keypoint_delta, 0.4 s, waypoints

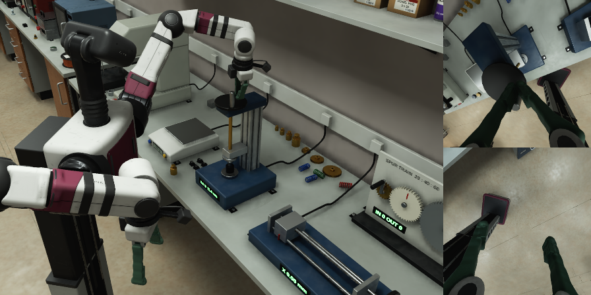R -156 692 636, 0 100 0, -18 0 -98, 100. L 64 649 1347, -5 98 21, 32 22 -92, 0. Camera 1099, 0 54 84, 100 0 0

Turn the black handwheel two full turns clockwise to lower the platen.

R495500497500500501500501501 L464501501449493499448490498
